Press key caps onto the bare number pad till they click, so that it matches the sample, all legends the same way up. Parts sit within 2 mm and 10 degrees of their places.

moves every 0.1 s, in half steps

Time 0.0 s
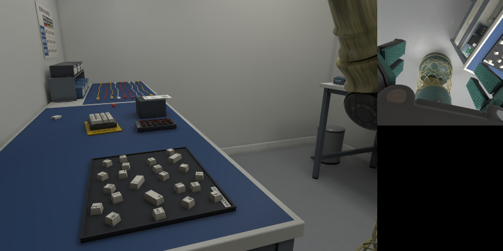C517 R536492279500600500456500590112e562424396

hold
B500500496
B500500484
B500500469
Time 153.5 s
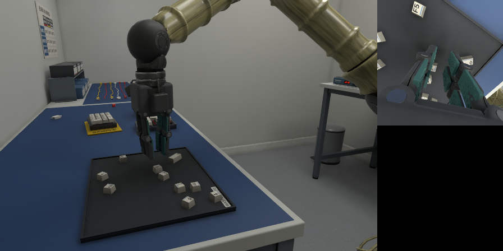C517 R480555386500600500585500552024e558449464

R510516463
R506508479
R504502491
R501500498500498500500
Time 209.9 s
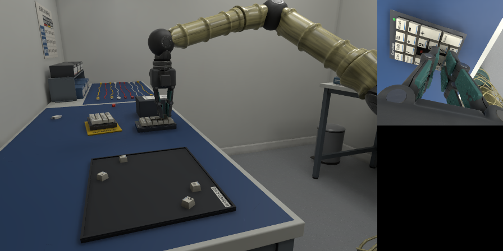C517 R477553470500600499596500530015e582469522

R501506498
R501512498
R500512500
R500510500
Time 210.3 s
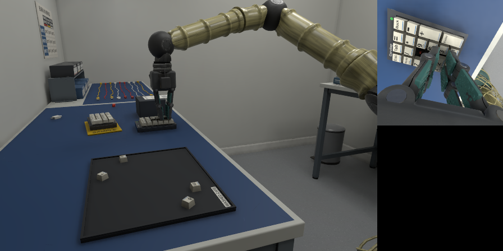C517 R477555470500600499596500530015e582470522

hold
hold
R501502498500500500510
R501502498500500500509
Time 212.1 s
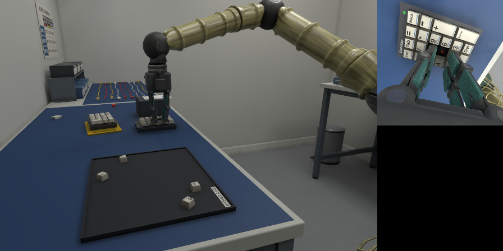C517 R474555465500600499596500530024e577469518

R500520500
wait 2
R500516500
R501508498
R498492488500492500500
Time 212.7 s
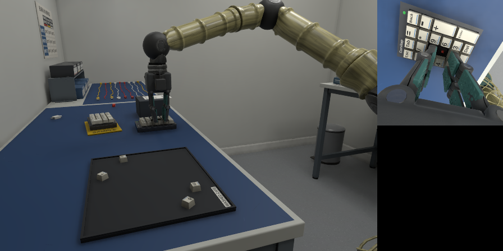C517 R474555465500600500596500530024e577469518

R494478472500480500500
R489470440500460500500e477496476
R483474412500442500500e462500466
R478488392500426500500e448504452
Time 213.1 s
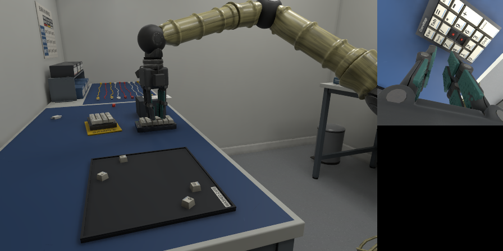C517 R471550453500600500583500556024e572468513

R475498383500418500500e440510444
R475500378500416500500e438514439
R475500376500414500500e438516435
R475502376497414501500e439518431
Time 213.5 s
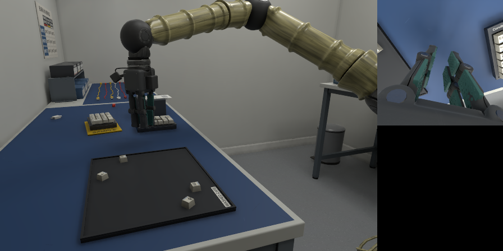C517 R465550426500600500533500595024e558471499

R475502378497414501500e442522430
R475502378499414502500e442524423
R475506378500416500500e443528420
R475512383500418500500e446532419
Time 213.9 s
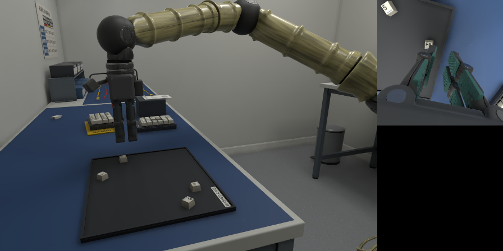C517 R460551403500600500476500597024e545476482

R477518390499422502500e451534423
R482522405499432502500e460532433
R486524421499444502500e467530442
R488520444497460501500
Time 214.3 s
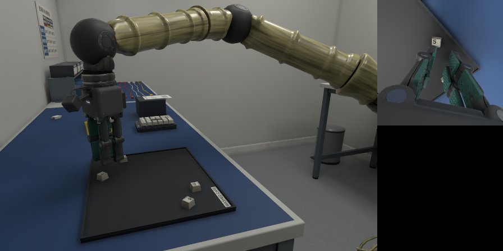C517 R454555378500600500425500566024e535483466

R491514462498474499500
R495508481500486500500
R500506489499492502500
R501500498499498502500
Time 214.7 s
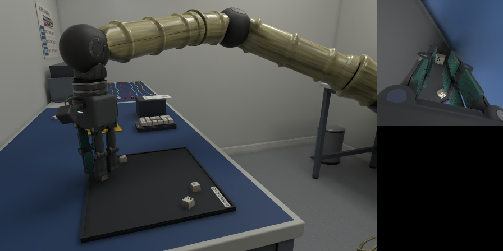C517 R453558372501600500416500555024e533486461

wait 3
R500500500
hold
R499500502
hold
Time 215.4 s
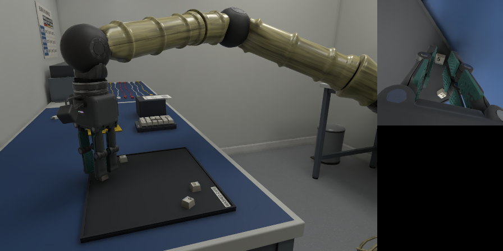C517 R453558372500600500416500555024e533486461

hold
hold
R501506498
R503512499
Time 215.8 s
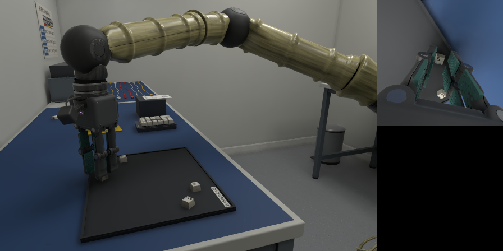C517 R453559373500600500416500555024e533486461

R502512501
R500508500
R501504498
R501502498
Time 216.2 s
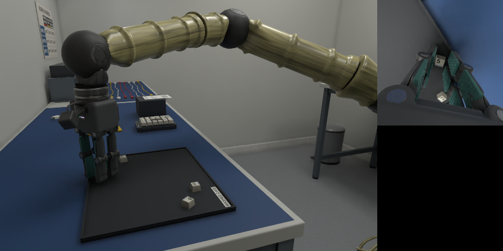C517 R453560372500600500416500555024e533486461

hold
hold
R500500500500500500476
hold
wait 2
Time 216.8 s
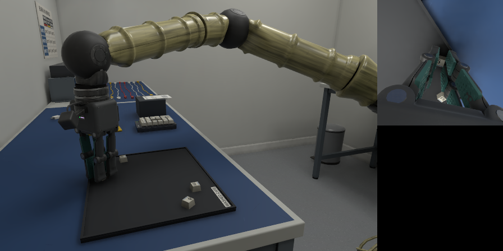C517 R453560373500600500416500555015e533486461

hold
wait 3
R500496500
R500490500
R502476505e504494506
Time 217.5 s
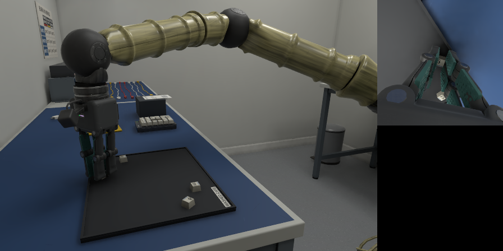C517 R453560373500600500416500555015e533486461

R504462517500502500500e509488516
R508456544500508500500e518478535
R514458574500516500500e530474561
R519468600500522500500e536480583
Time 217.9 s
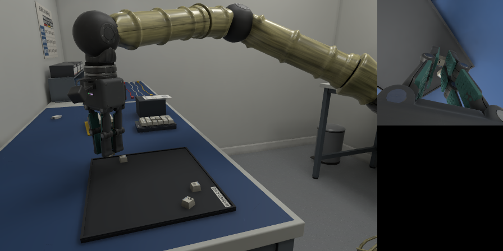C517 R456550385499600500421500562015e537482470

R522484618501524498500e543486594
R524496625501526498500e547492598
R524500625501526498500e551496595
R524500625501526498500e552498591
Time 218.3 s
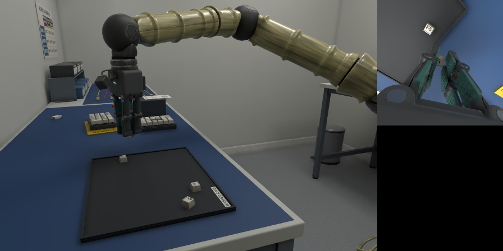C517 R461549412499600499435500576015e548480491

R524498625501526498500e556500588
R524500625500526500500e559504585
R524500625500526500500e558508581
R525502624503526499500e558512577
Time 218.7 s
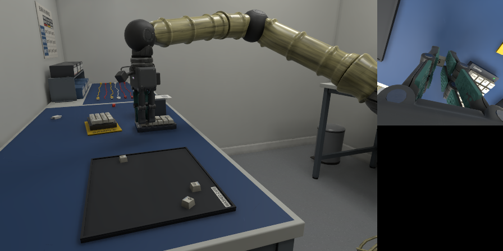C517 R466549437499600499449501586015e561481511

R522506618503526499500e555514569
R520510607501522498500e550516558
R516512590501518498500e544514547
R513512570502514501500e533514537
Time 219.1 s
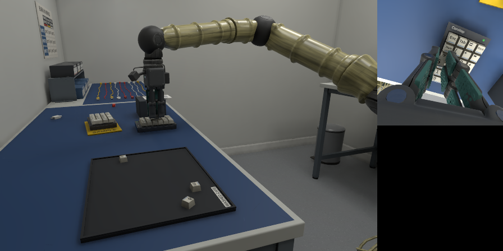C517 R471551463500600499466501594015e573484524

R509510549502510501500
R506506528500508500500
R502502512
R500500504
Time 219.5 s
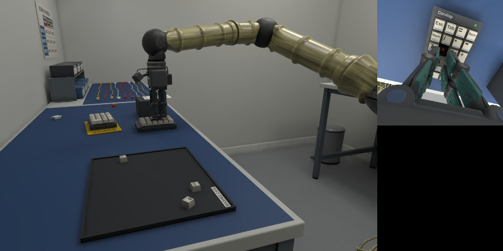C517 R472553469500600499470501596015e577486528

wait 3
R501498498
hold
R501498496
hold
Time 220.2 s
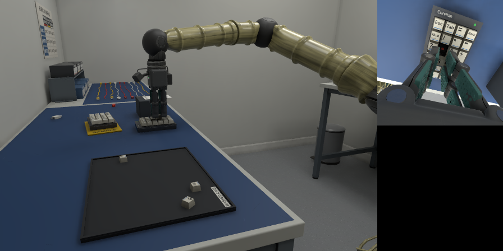C517 R472553469500600499470501595015e577486528

R501498498
hold
hold
R500506500
R500514500
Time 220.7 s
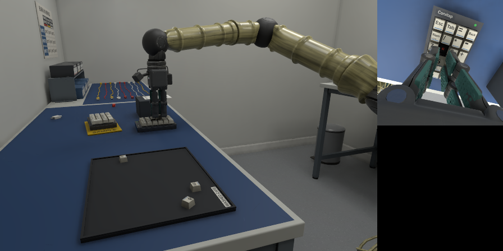C517 R472553469500600499470501595015e577486528

R500514500
R501508498
R501504498
hold
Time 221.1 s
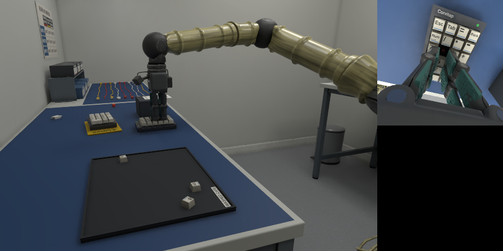C517 R472555469500600499470501595015e576486528

hold
R500500500501500498510
R500500500501500498509
hold
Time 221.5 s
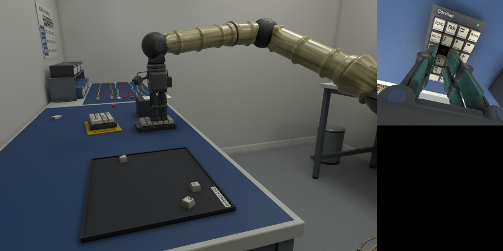C517 R472555469500600500470501595024e576486528

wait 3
R499498497
R498492493
R496490483
R492490471
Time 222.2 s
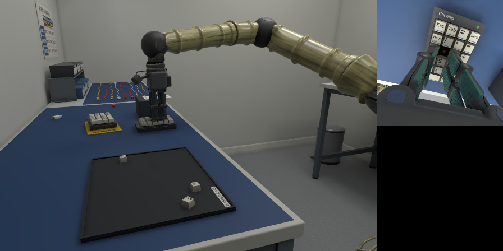C517 R472554467500600500470501596024e575485527

R490496470e485500488
R495504481
R498514493
R499522497499500502500
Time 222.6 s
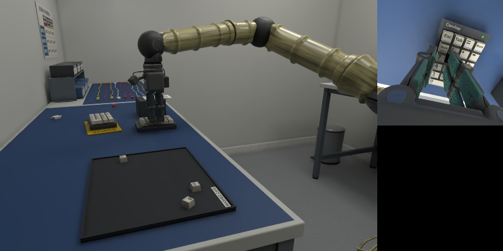C517 R470555463500600500470500595024e573485525

R501520498
R501518498500500500500
hold
hold
